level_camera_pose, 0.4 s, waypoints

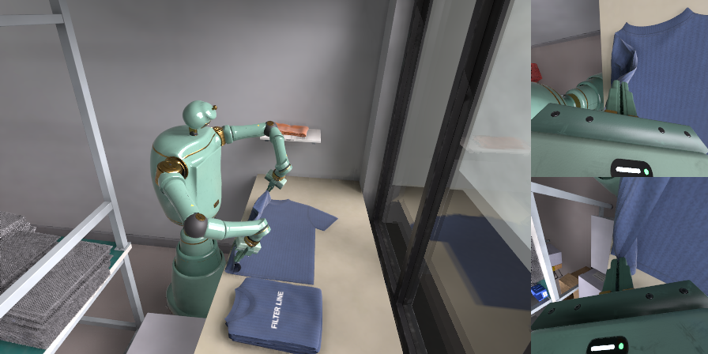R -122 1003 1096, -50 87 4, 83 46 30, 2. L 28 910 1569, -34 86 37, 82 47 -34, 2. Base. Camera 1877, 0 47 88, 100 -1 0
R469751524450587504583546530002 L507727642466586537582547466002 B500500500

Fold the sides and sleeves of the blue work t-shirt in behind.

R462751525450586504583547530000 L499727644465586537581547466004 B528504500
